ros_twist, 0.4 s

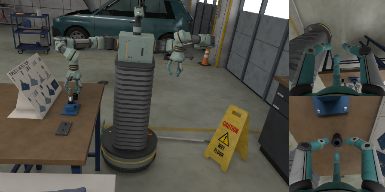R 458 -384 66, 0 0 -100, -53 -85 0, 50, tips 0 -33 147, 29 17 146, -29 16 146. L 417 271 224, 0 0 -100, 89 45 0, 33, tips 0 24 146, 21 -12 147, -22 -13 147. Base. Camera 1850 2 711, -90 5 -42, 2 100 8

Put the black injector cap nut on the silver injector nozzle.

right_twist: {linear: {x: 0.000, y: -0.001, z: -0.016}, angular: {x: 0.00, y: 0.00, z: 0.08}}
right_gripper: {position: 0.045}
right_thumb: {thumb_x: 0.000, thumb_y: 0.008, thumb_z: -0.001}
right_index: {index_x: -0.005, index_y: -0.003, index_z: -0.001}
right_middle: {middle_x: 0.010, middle_y: -0.005, middle_z: -0.001}
left_twist: {linear: {x: 0.000, y: 0.000, z: 0.000}, angular: {x: 0.00, y: 0.00, z: 0.00}}
left_gripper: {position: 0.034}
left_thumb: {thumb_x: 0.000, thumb_y: 0.000, thumb_z: 0.000}
left_index: {index_x: 0.000, index_y: 0.000, index_z: 0.000}
left_middle: {middle_x: 0.000, middle_y: 0.000, middle_z: 0.000}
cmd_vel: {linear: {x: 0.000, y: 0.000}, angular: {z: 0.000}}
